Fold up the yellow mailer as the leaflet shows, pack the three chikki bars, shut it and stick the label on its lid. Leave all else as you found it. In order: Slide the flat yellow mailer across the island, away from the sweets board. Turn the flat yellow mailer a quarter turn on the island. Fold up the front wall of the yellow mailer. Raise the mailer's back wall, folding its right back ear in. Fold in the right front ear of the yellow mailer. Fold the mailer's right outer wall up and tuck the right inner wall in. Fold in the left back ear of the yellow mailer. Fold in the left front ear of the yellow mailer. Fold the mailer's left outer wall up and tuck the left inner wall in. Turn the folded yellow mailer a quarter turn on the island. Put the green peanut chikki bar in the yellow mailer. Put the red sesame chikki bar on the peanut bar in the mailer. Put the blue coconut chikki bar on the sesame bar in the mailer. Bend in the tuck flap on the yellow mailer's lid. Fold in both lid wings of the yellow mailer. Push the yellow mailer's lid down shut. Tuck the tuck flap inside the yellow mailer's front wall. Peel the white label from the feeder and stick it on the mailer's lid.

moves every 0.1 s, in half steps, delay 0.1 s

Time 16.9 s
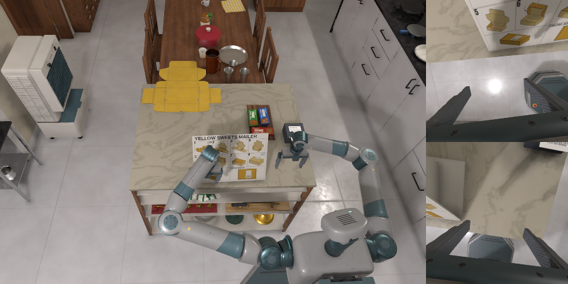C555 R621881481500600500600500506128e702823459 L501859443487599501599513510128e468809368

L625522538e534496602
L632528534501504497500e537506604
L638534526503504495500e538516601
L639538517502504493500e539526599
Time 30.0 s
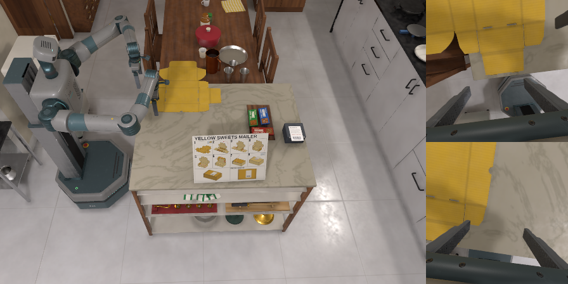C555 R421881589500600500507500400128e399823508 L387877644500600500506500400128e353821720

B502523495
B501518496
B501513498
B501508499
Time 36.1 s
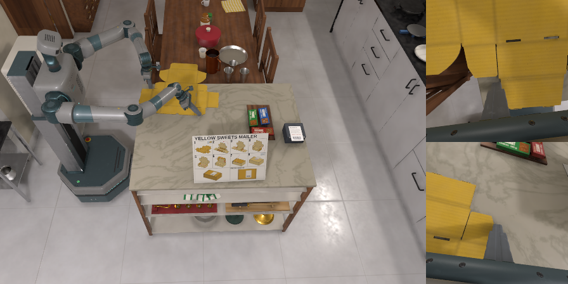C555 R491904593560580490500487401000e399836533 L400906655500600500504500400000e359837729

R421500397491504532500 L490498488
R415498397494504533500 L493498490
R409500397496504535500 L497498490
R405500398499504536500 L503498491
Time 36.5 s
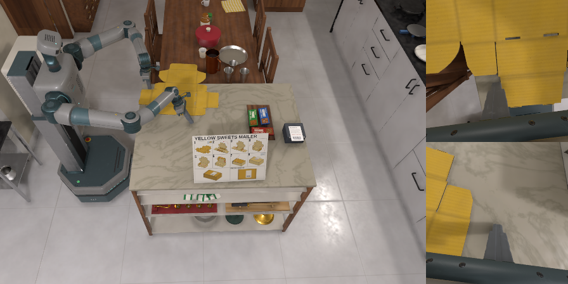C555 R476904574543589484501482402000e399833518 L398906653500600500504500400000e359837729

R401500399503502537500 L510498491
R397500400508502537500 L516498491
R392502402512502538500 L520498491
R387502408514502538500 L526498490
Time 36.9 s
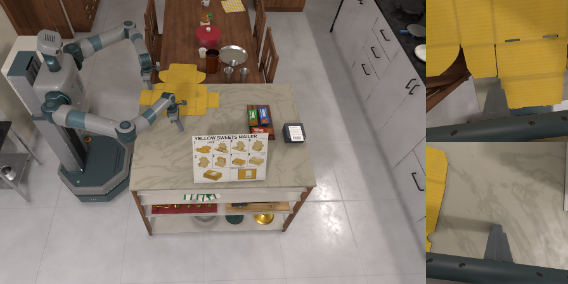C555 R460905558524596486503484401000e395832501 L400906652500600500504500400000e361837728

R388502416517500534500 L532498490
R391500425518500530500 L536498489
R394500437518500524500 L541498489
R396500449514500517500 L543498489
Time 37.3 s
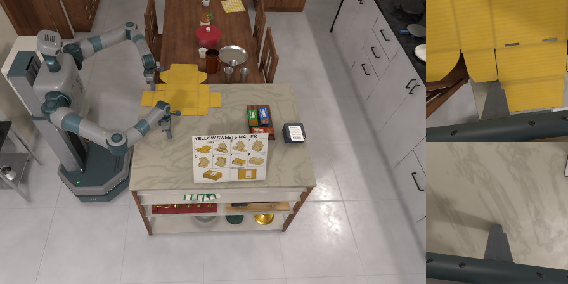C555 R442906544506600495505494400000e388833482 L406906651500600500504500400000e363837725

R399500458510500512500 L545498490
R406500467 L547498489
R411498476 L549498489
R417498484 L551498490501498496500e525496471
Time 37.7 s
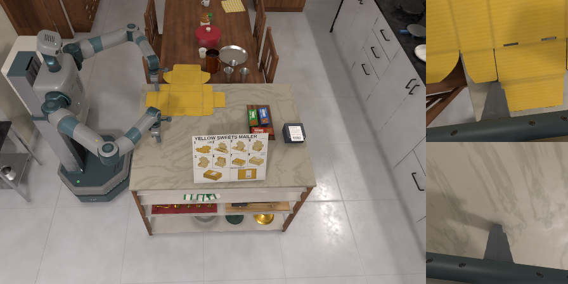C555 R426906537501600500505500400000e379834468 L413906649499600500504500400000e367838721

R422498491 L553498490502498493500e526494469
R427498496 L551498490503500491500
R431498501 L550498491503500489500
R439498505 L545498490501500489500
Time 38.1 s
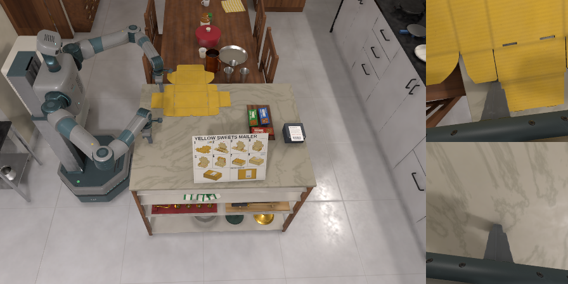C555 R413906536501600500505500400000e373835461 L422906647503600501504501400000e371837716

R447498510 L543498491501500489500
R452498513 L539496490501500489500
R456498514 L537496491
R461498514e503496503 L535496491500500492500
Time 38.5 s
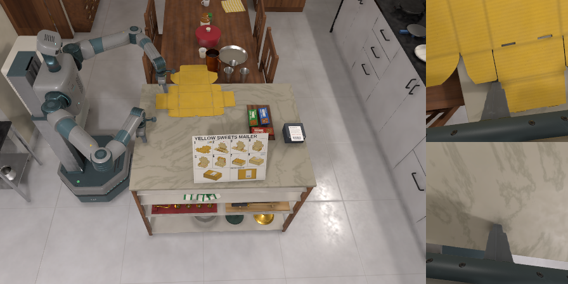C555 R405906537500600500505500400000e372835459 L429906645507600502504501400000e373837713

R464498518 L533498492500500492500
R468498518 L531498492498500492500
R470498518 L527498494498500492500
R479498513 L520498496
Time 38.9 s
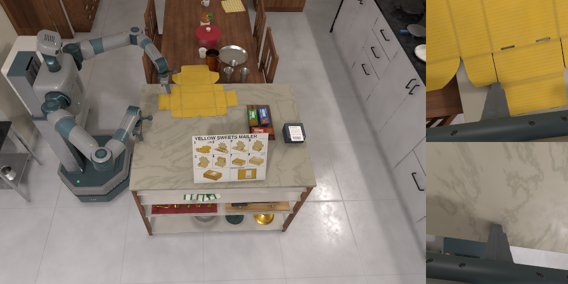C555 R399906540500600500505500400000e372835459 L435905644512599501504501400000e375837711

L510498497
hold
hold
hold
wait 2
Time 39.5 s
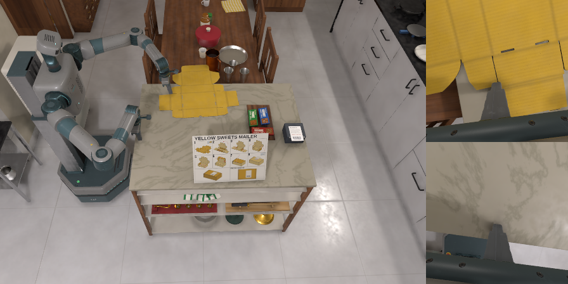C555 R397906541500600500505500400000e372835460 L437905643514599501504500400000e375837710

R496496501 L496500501
hold
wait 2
R522464518 L496488501
R548436539499500498500 L495476504
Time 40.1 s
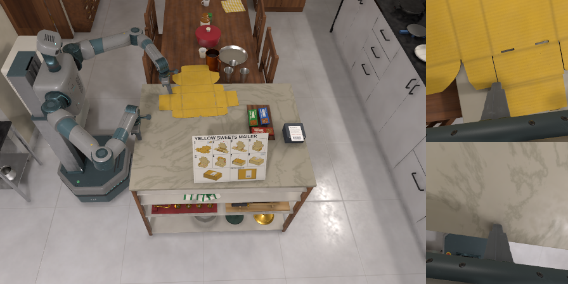C555 R397906541500600500505500400000e373835460 L437905643514599501504500400000e375837710

R578428561500500494500 L502468508
R595448575500500487500 L511470513
R608472583501500483500e559484588 L521480519501500502500
R615490585502500479500e553492590 L525488519
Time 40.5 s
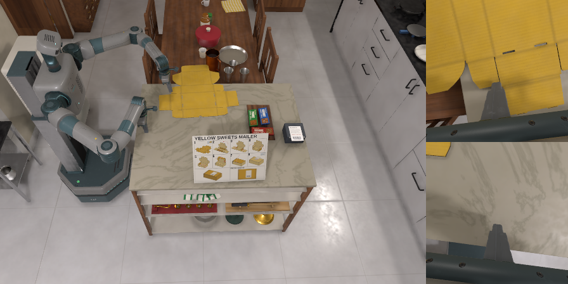C555 R410896551504600500505500400000e379830468 L438901645514599500504500400000e375835710

R617498587501500477500 L527494519501500504500e507490489
R617502585501500477500 L525498519e507496489
R617500587503500476500 L524496518
R617502587503500476500 L522498516
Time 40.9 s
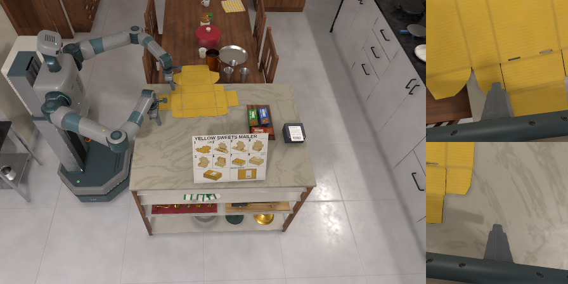C555 R429895565515599501505500400000e388828483 L443900648512599501504500400000e376834709

R617504587502500474500 L519502515500500500500
R617502587500500475500 L519502513
R617502587500500475500 L516506512499500503500
R617502587500500475500 L514506510
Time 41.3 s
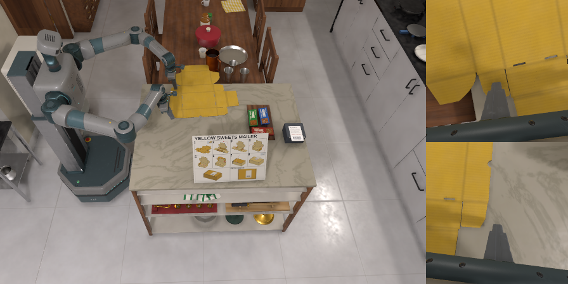C555 R449896580527596501505500400000e395829499 L446901650511599501504500400000e376834708

R617502585502500474500 L509510508
R617502585502500474500 L506510505
R617502585502500474500 L503512501
R614504582503500476500 L500512500
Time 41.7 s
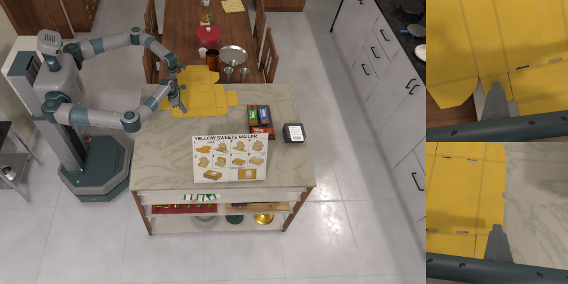C555 R469897594539592502504500400000e399830517 L448903652510599500504500400000e377835708

R595516569502500479500 L498512501
R572530551501500483500 L497512499
R543540529 L497510499
R520542510 L497508499
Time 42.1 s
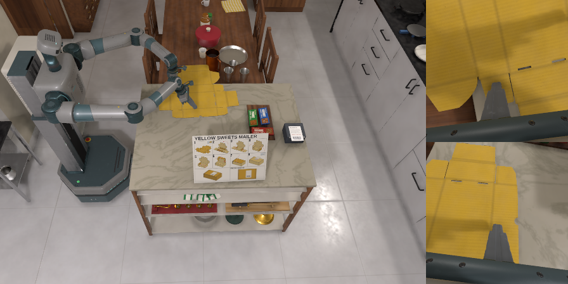C555 R483899604547588502504500400000e399833535 L448905652510599500504500400000e377836708

R506532500
L497508497
R493506492 L491508492
R483506485 L483508486
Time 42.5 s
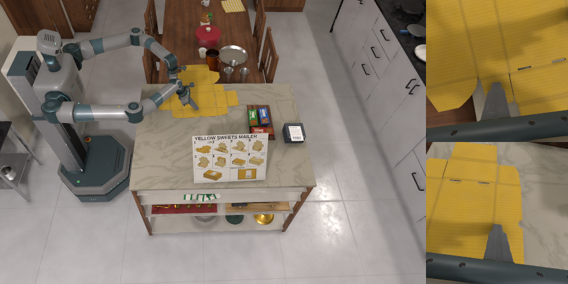C555 R486904606549587502504500400000e399837538 L448905652511599500504500400000e377836708

R471506474 L471508475
R460506465500500500500 L461508468
R451506457 L452508461
R446506454 L449508459
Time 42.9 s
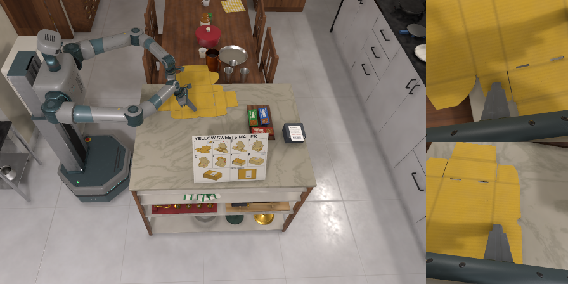C555 R482904603551586503505501400000e399837532 L445905649511599501504500400000e377837708

R446506454 L449508459
R449506457 L453508462e501506497
R463506468 L464508472e501502497
R477506480
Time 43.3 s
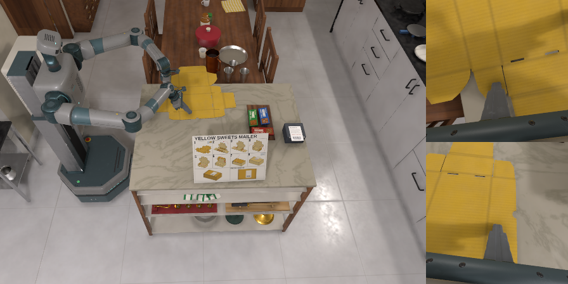C555 R474904597551586503505501400000e399836521 L438905643512599501504500400000e376837709

hold
hold
hold
R495490497 L477478505
R491476505500498500500 L457452516500500500500
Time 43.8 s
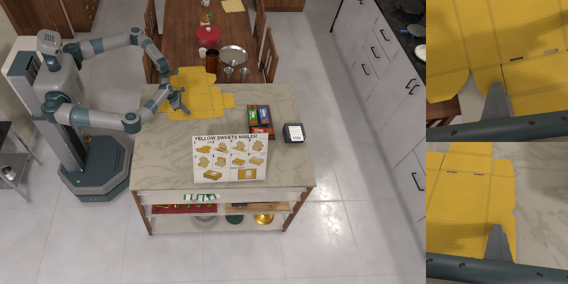C555 R472904595551586503504501400000e399835518 L436905642511599501504500400000e376836709

R465472530501496496500 L430440530
R436474556501492489500 L408444540
R421486569501490489500 L392456544501500502500
R424496566501492489500 L392464544
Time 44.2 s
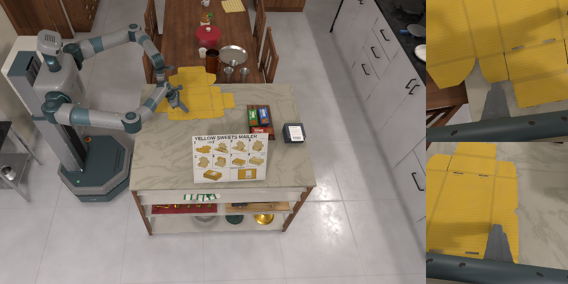C555 R468901599552585504507501400000e399834519 L427898646512599501504500400000e371833716

R442506550500494492500 L422476531
R456514535500494494500
R474520519 L482494503
R488524508
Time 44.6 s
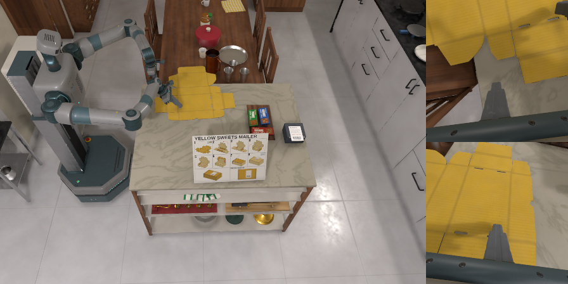C555 R457901609557582506511500401000e399834523 L413893652511599501504500400000e363831725

R494518502 L497498497
R496508499 Le502496499
R487502493
R479502488
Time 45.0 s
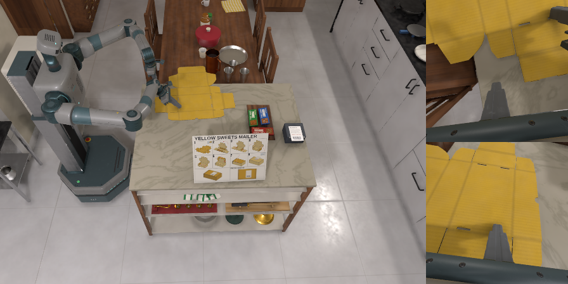C555 R456904610557582507512500401000e399836523 L413893652510599501504500400000e363831725

R467500481
R454500475
R439502467
R427502460e494510462
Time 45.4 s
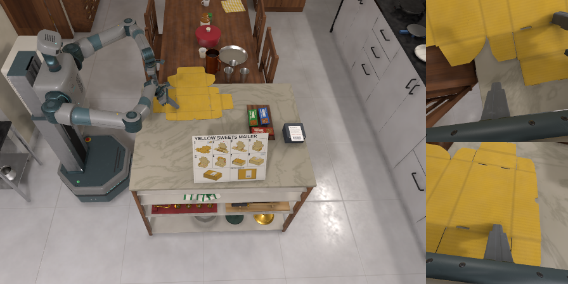C555 R452904608558581507512500401000e399836520 L413893652510599501504500400000e363830725

R417502455
R412502452
R411502450
R416502453
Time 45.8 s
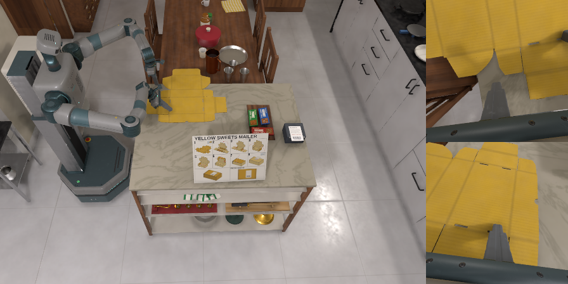C555 R439904602558581507512500401000e398837513 L413893652510599501504500400000e363830725

R424502459
R437502465
R449502472
R462502478
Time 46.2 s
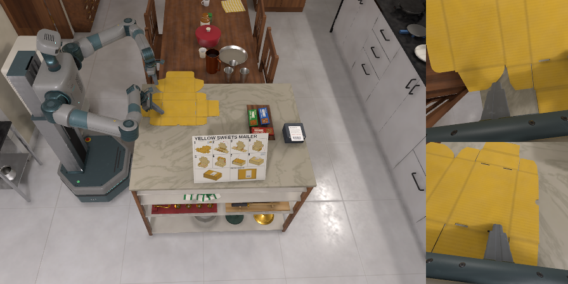C555 R428904596558581507512500401000e396837507 L413893652510599501504500400000e363830725

R474502485
hold
hold
hold
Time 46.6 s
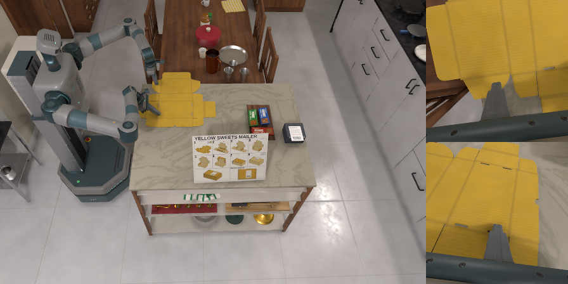C555 R422904593558581507512500401000e396838505 L413893652510599501504500400000e363830725

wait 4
L499496496
hold
hold
hold
R497486499
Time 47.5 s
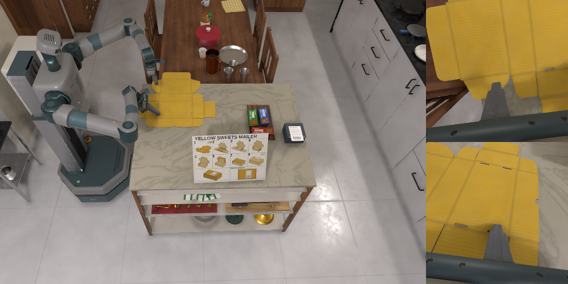C555 R422904592558582507512500401000e396838505 L413893652510599501504500400000e363830725

R502470499
R536454495
R574448487 L494498495
R608458483501502502500 L483502480501500502500
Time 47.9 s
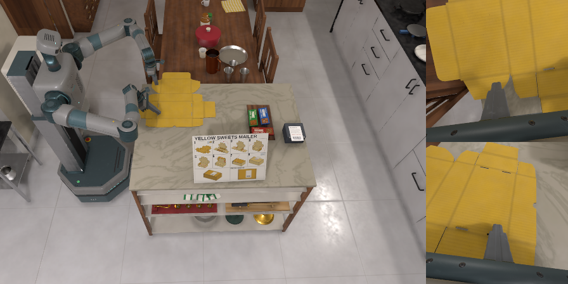C555 R425900592557582507512500401000e396835504 L413893652510599501504500400000e364830725

R622474483501502504500 L471506461499500504500
R629488483501504504500 L462510445500500506500
R631494484501504504500 L456512439500500506500
R629498485499504504500 L456512439500500506500
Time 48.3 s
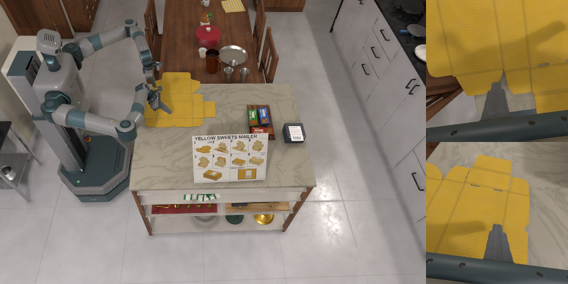C555 R445896589555583506510500401000e395831502 L408894646508600501504500400000e366831723

R630498486500504506500 L454512439499500509500
R630500486500504506500 L454510439499500509500
R630500486500504506500 L454510441499500509500
R629500485 L459512444
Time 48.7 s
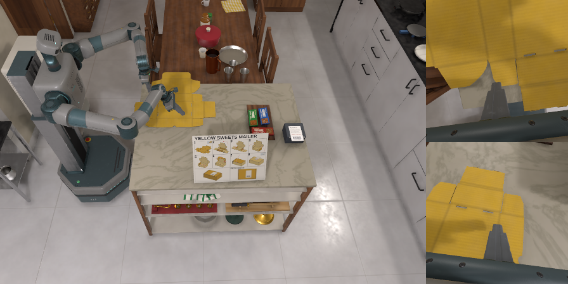C555 R467896587551586504508500400000e397830506 L401897636504600500504500400000e371832717

R627500485499504504500 L464516453499500504500
R622500487 L472520463499500504500
R616500489499504504500 L480524475
R598512490 L487528485
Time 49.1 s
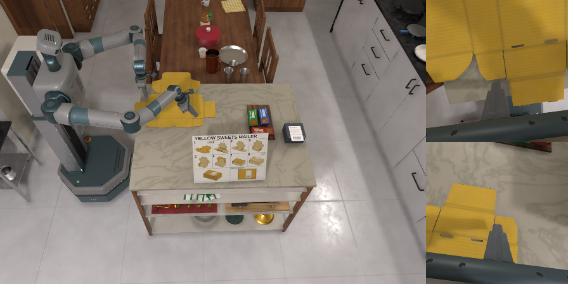C555 R488897585548588503506500400000e399831517 L396900629501600500504500400000e375834711

R575524493501502502500 L493528492
R546538494 L496526495
R522542497 L497522497
R503534501 L501516496
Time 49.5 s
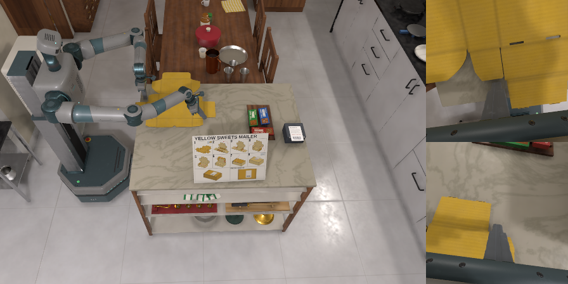C555 R500901584546589503505501400000e399834531 L395905627500600500504500400000e375837710

R493518504 L504508492
R487506506 L508502491
R487500506 L508500491
R482500497498502501500 L505500496
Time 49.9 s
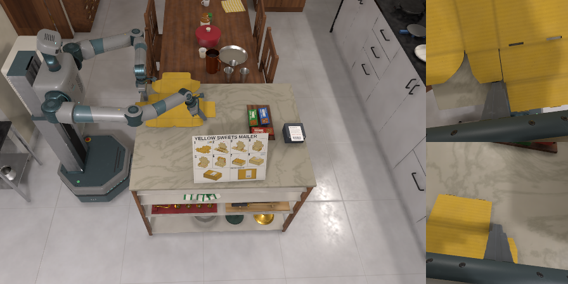C555 R500905584547588503505500400000e399837533 L396906626500600500504500400000e376839709

R476498484495502504500 L498500507
R467498468492502509500 L495500518
R457500457491502511500 L493500530e484494524
R445500446490502516500 L491498538
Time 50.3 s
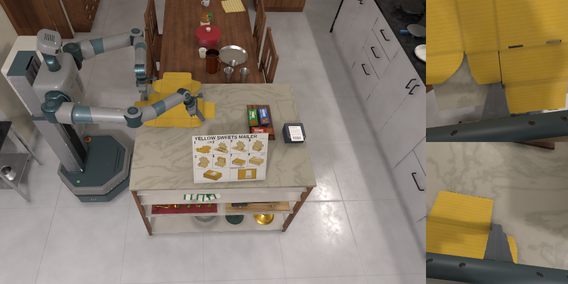C555 R496905582545589500504498400000e399836530 L396906628500600500504500400000e375839709

R433502435490502520500 L491498545
R426498431488502523500 L496500547
R421500428490502522500 L500498548
R423500434492502521500 L504500545
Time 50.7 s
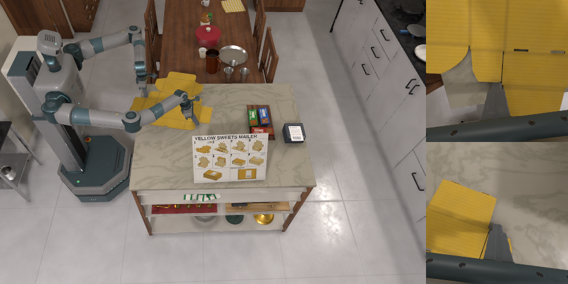C555 R486905572536593494503492400000e399834520 L395906635500600500504500400000e371838716

R429500441494502521500 L506500540
R441500452495502518500 L508498531
R453500462498502515500 L510498524
R468500477499500511500 L507498517
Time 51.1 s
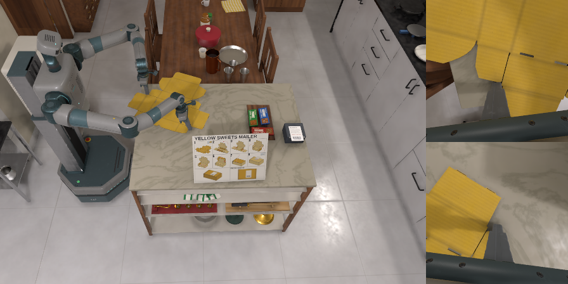C555 R475905562526596490503489401000e397833510 L396906642500600500504500400000e367838721

hold
R490498495
hold
hold
hold
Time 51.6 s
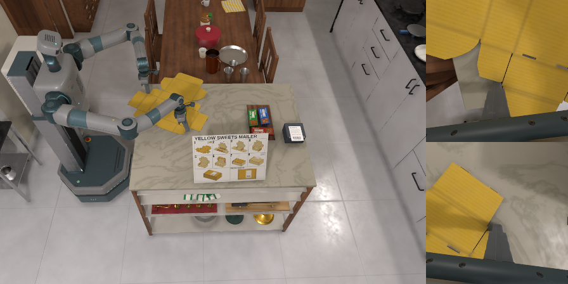C555 R472905560522597490504489401000e397832507 L397906643500600500504500400000e366838722

R482498489501500504500 L502498506
R468498477500502508500 L506498513
R449500464502502512500 L512498519
R438500457502500514500 L517498522
R424500451503500516500 L524498524
